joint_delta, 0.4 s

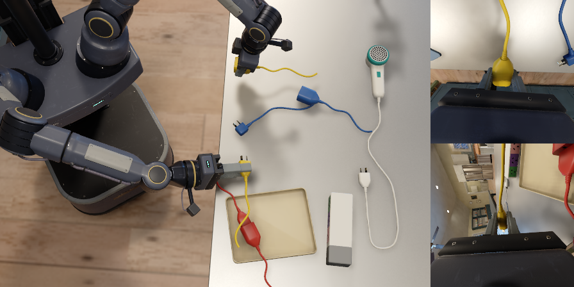R joints -24 72 15 53 60 24 -12, 632 299 138, 32 90 -28, -7 -28 -96, 19. L joints 44 18 8 93 -15 73 22, 337 460 61, -16 -21 -97, 79 -61 0, 39. Torso joints 470. Camera 997 73 1401, -34 15 -93, 49 87 -4

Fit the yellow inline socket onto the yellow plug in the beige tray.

R501501501500500500498481 L475511520463528521690461
